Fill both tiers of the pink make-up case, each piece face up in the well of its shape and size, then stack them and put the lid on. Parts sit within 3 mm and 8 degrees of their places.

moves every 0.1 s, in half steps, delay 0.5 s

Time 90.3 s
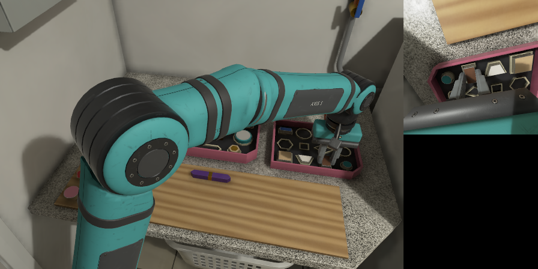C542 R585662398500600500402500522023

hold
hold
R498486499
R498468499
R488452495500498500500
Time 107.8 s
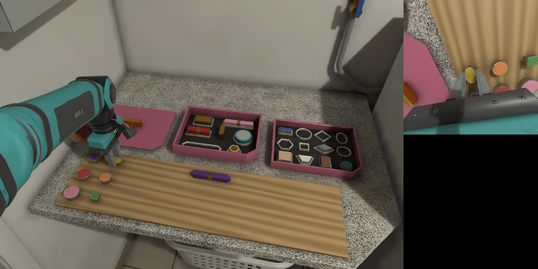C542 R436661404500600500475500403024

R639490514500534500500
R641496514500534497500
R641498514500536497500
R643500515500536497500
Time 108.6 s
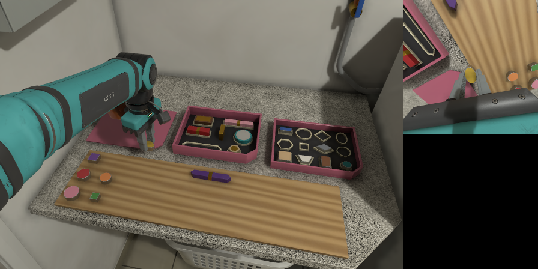C542 R467650408499600500448499415024

R641500514498536499500
R641498514500536500500
R641500514500536500500
R641500514500536497500
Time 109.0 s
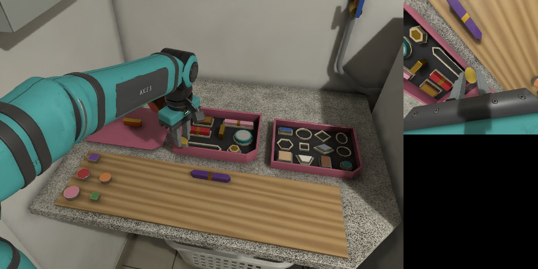C542 R491650411499600500431499428024

R640500515500534497500
R640498515500534497500
R640498515500534497500
R640498515500536497500
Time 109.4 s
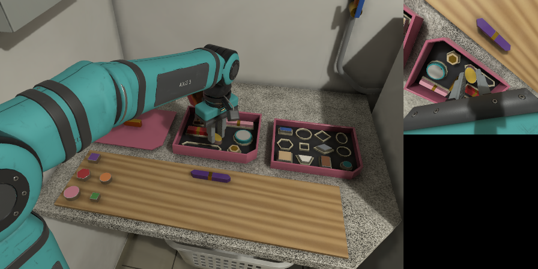C542 R515650413499600500417499444024

R640500515500536497500
R640500515500536500500
R640500515500534500500
R640498515500534500500
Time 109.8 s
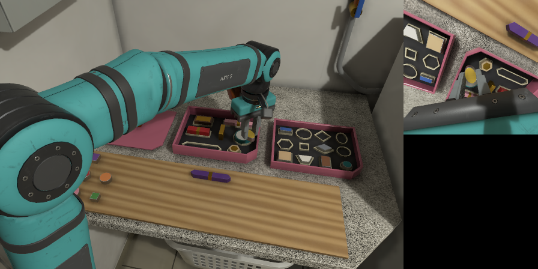C542 R539650416499600500408499462024

R639498514500534497500
R639498514500534497500
R636502514500534497500
R621510512500532497500
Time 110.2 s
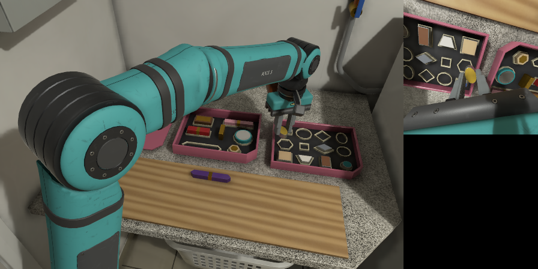C542 R560650418499600500402499480024

R601518511501530498500
R569524506501524498500
R540524503500516500500
R516518500
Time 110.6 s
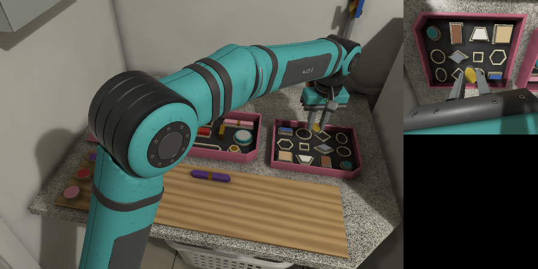C542 R587651421499600500400499503024

hold
hold
hold
hold
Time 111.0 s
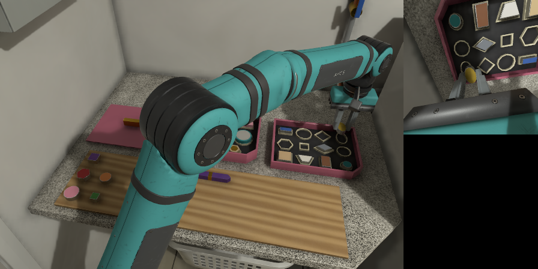C542 R604654423499600500402499520024

hold
hold
R496496499
hold
hold
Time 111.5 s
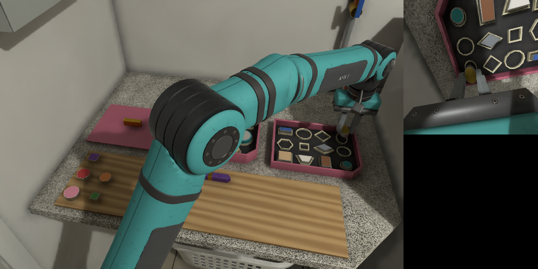C542 R606656423500600500402500521024

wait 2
R498508499500502500500
R498518499
R498524499
R498522499501500498500
R497516497
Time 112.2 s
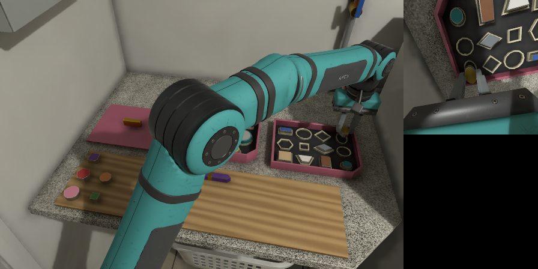C542 R605656423500600500402500521024

R497512497
R498510499
R498508499
R498504499
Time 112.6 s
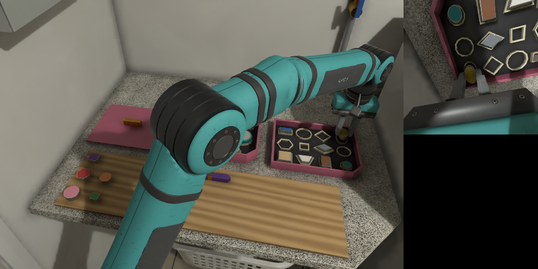C542 R605660423499600500402500522024

hold
hold
R498500499500500500510
R498500499500500500507
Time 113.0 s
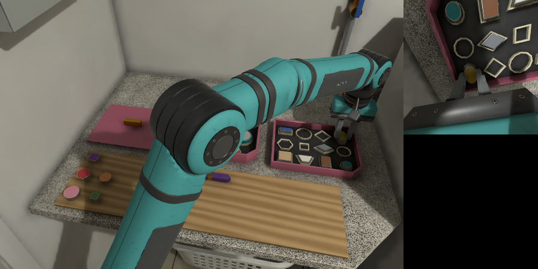C542 R605663423500600500402500522024

hold
hold
R497486497
R497468497
R485450495
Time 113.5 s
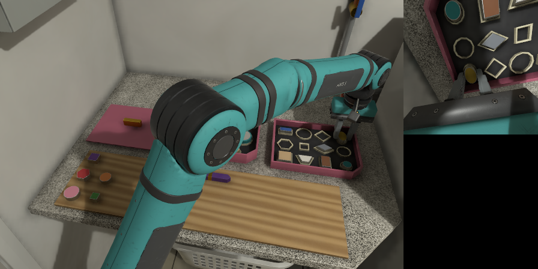C542 R605663423500600500402500522034

R467442493
R434446488
R399460479
R372476474500500500513
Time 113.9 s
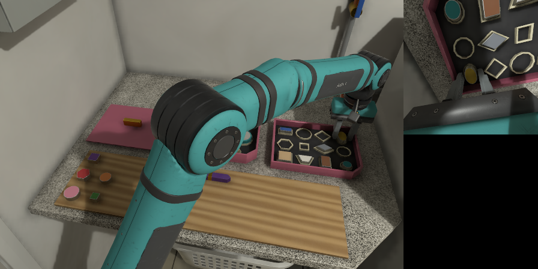C542 R605663423500600500402500522031

R360488469
R357494469
R359496471
R359496471
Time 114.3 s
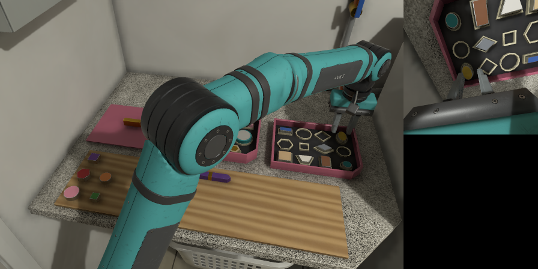C542 R599654422500600500402500522031

R357496469
R357496469
R357496469
R358496472
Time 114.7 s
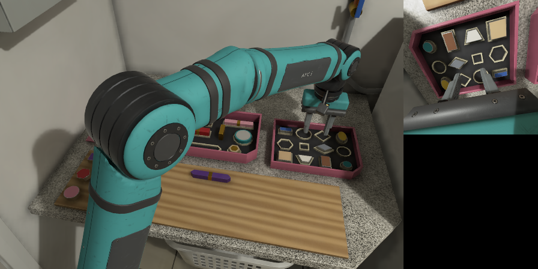C542 R576652417500600500402500522044

R357498469
R357498469
R357498469
R358496472
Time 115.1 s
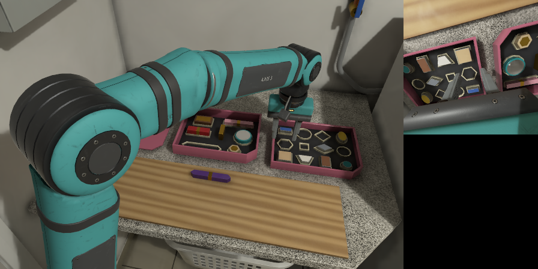C542 R552652413500600500402500522044

R358496472
R359496471
R357496469
R357496469
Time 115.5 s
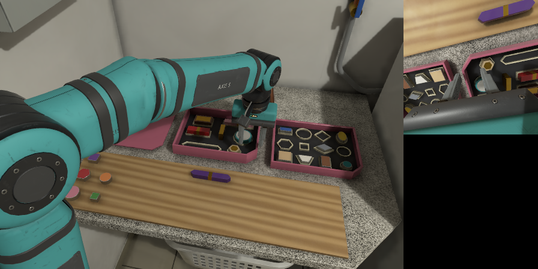C542 R530652408500600500402500522044

R356498471
R359498471
R359498471
R359496471
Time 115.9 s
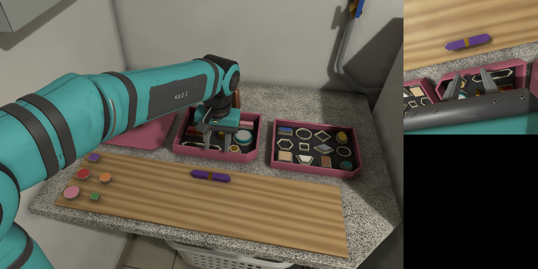C542 R503652403501600500402501522044

R356496471
R358498472
R359498471
R368502473
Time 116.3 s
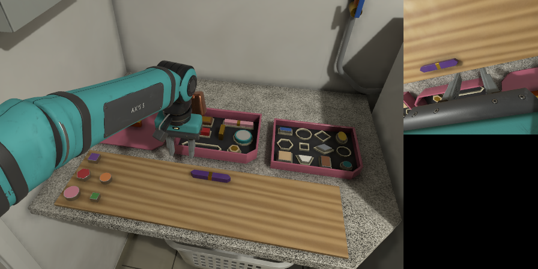C542 R482652399501600500402501522044

R381506476
R405510481
R435516486
R462516491
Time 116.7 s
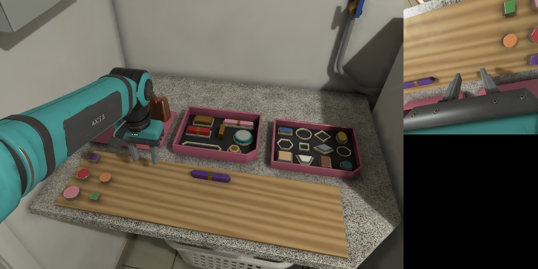C542 R455652393501600500402501522044

hold
hold
hold
hold
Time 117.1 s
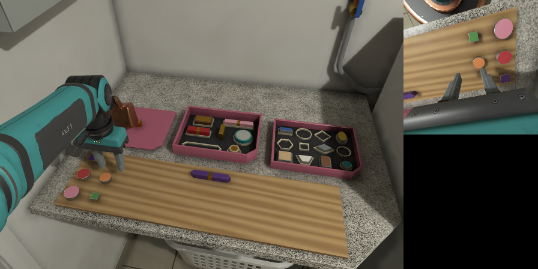C542 R436654389501600500402501522044

hold
R500498500
hold
R501498498
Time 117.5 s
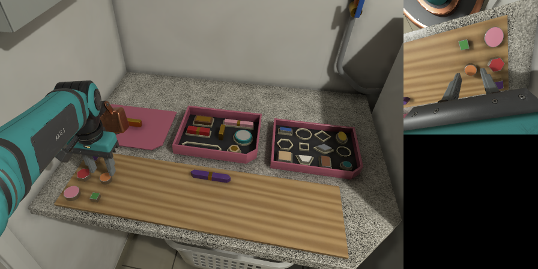C542 R433656389500600500402500522044

R501498498
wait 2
R501514498
R500528497
R500536497
R498530499
R500520500
R500512500
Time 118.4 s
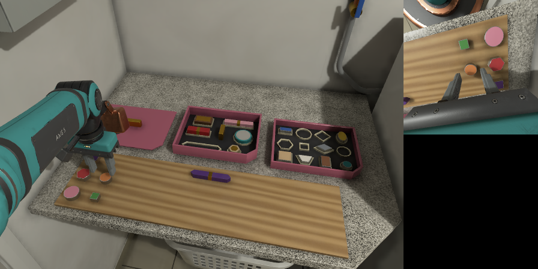C542 R433656389500600500402500522044

R501506498
R500502497
hold
R498498499500500500479
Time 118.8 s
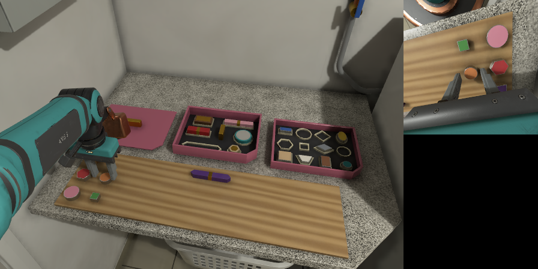C542 R433661389500600500402500522044

hold
hold
hold
R501496498
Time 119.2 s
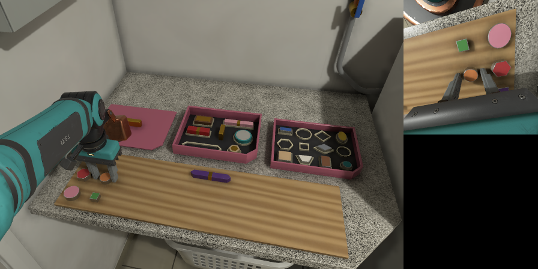C542 R433663389500600500402500522044

R501482498500500500492
R504466498
R516448500
R537438503
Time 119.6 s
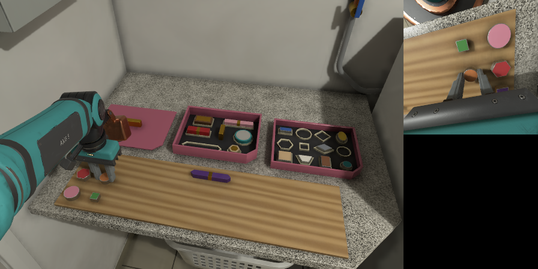C542 R433663389500600500402500522031

R573444507
R606458512
R629478513
R639490514
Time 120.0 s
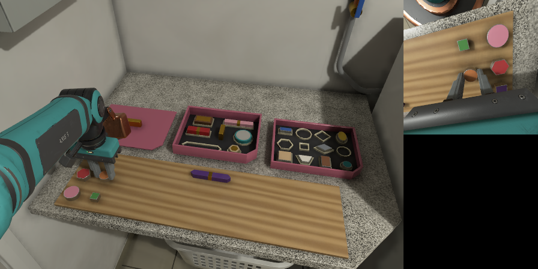C542 R433658389500600500402500522031

R643496515
R643498515
R643500515
R643500515
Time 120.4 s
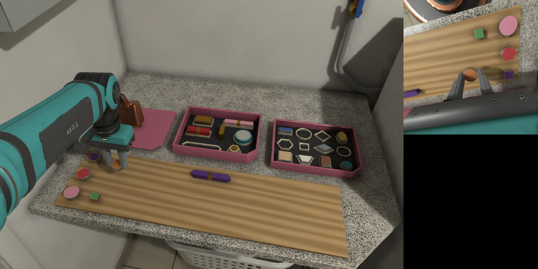C542 R449651391499600500403499522031

R643500515
R642498517
R642500517
R642498517
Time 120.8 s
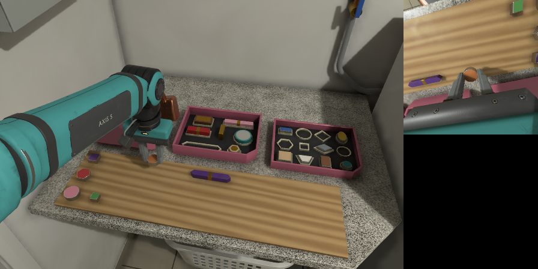C542 R473650394499600500403499522031

R643500515
R643500515
R643500515
R642498517
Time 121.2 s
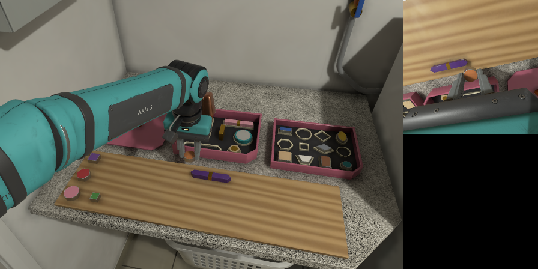C542 R496650397499600500403499522031

R642498517
R642498517
R642500517
R639500517
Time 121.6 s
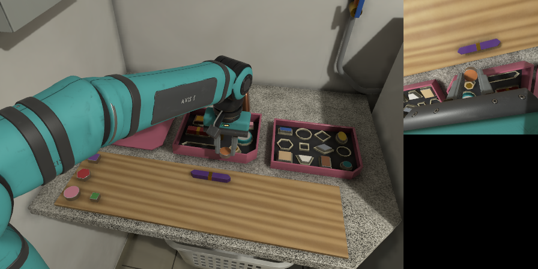C542 R521650399499600500403499522031

R639498517
R639498517
R640498515
R640498515
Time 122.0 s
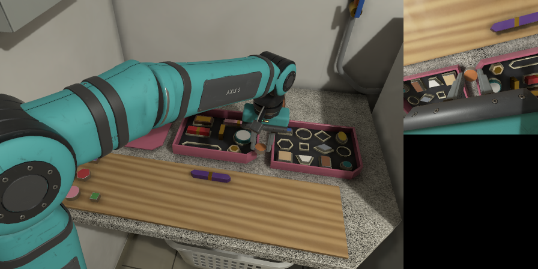C542 R545650402499600500403499522031

R640500515
R634502516
R620510514
R601516511
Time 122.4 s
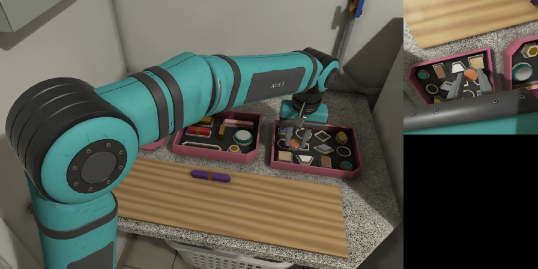C542 R569651405499600500403499522031

R569524506
R541526504
hold
R506506500
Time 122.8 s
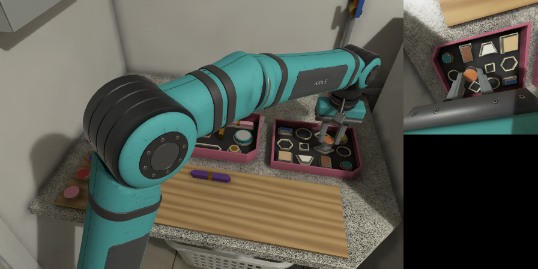C542 R593651408499600500403499522031

hold
hold
hold
hold
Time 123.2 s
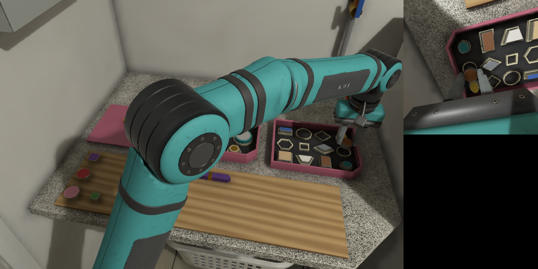C542 R602656409499600500402500522031

R496496499
hold
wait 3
R498508499
R498518499
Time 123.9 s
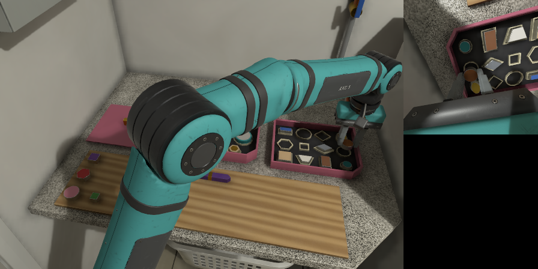C542 R602656409500600500402500522031

R498526499
R497522497
R497518497
R498512499
R498510499
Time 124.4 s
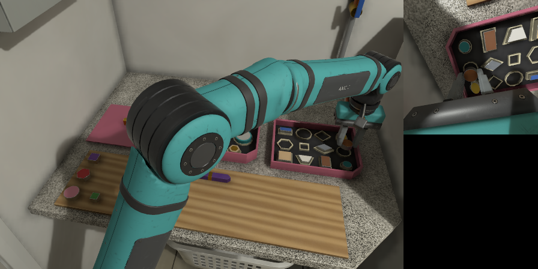C542 R602658409500600500402500522031

R498508499
hold
hold
hold
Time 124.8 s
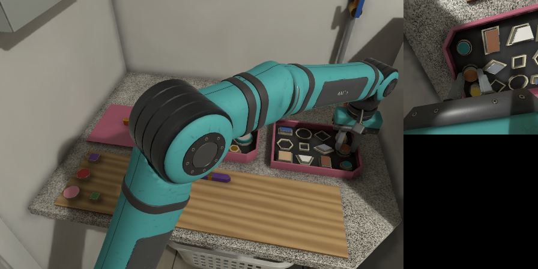C542 R602661409500600500402500522031

R498500499500500500510
R498500499500500500507
hold
hold
R498486499
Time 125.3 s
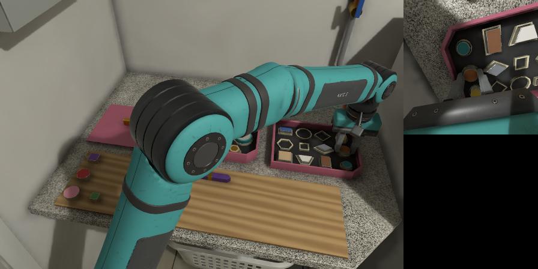C542 R602663409500600500402500522031

R498468499
R485450495
R465442491
R434448485500502500500
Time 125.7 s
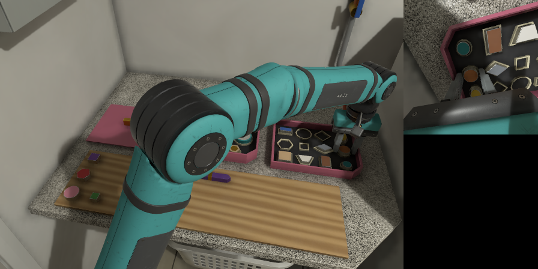C542 R602663409500600500402500522038

R398462478
R373476472500504500494
R360488469
R357494469
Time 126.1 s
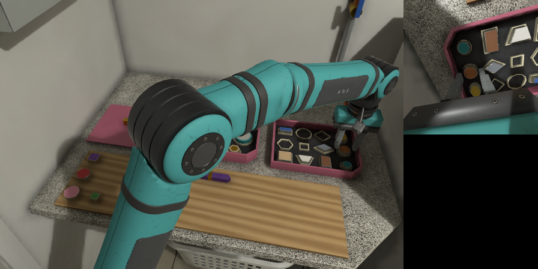C542 R601657409500600500402500522038

R359496468500502500500
R357496469500504500500
R359496468
R357498469502504501500
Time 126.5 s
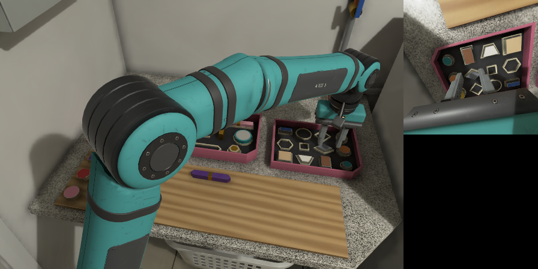C542 R581652405500600500403500524032

R357498469
R357496469
R357496469500502500500
R359498468499504502500
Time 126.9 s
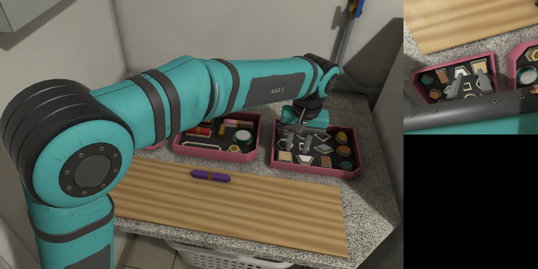C542 R558652400501600500403501525032

R359498468
R359498468500504503500
R357496469
R356496468502504501500
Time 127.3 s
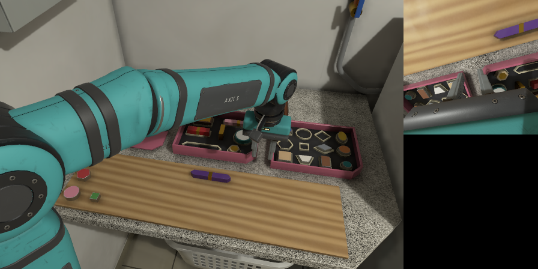C542 R533652395501600500404501527032

R357496469
R357498469
R357498469500502500500
R357498469499504502500
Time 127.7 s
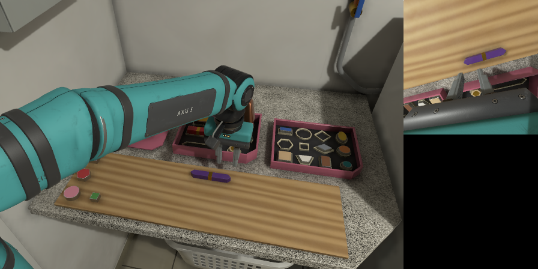C542 R512652390500600500404500529032

R357496469
R357496469500504503500
R359498468
R360498469
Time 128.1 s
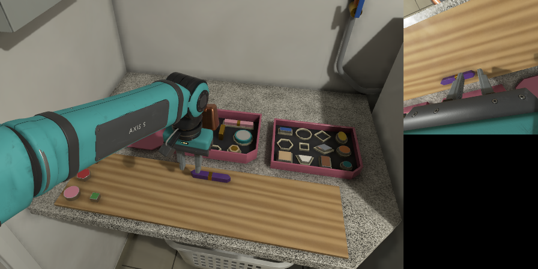C542 R485652385501600500405501530032

R362498470502502501500
R370500473502504501500
R382504475
R405510479
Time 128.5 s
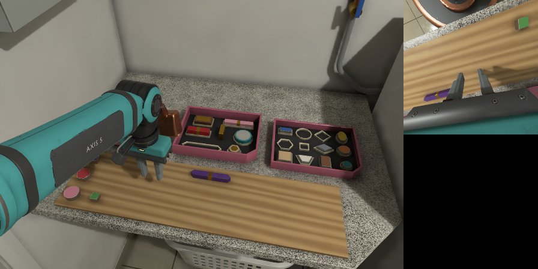C542 R461652380501600500405501532032

R432516487
R460516492
R481512497499502502500
hold
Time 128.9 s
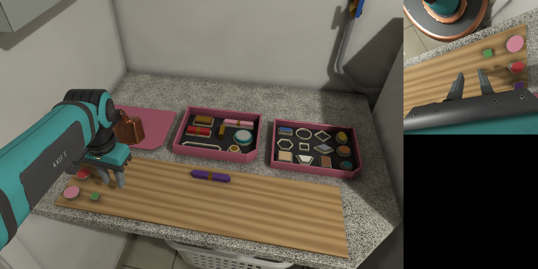C542 R439653375501600500406501534032

R497500500
hold
hold
hold
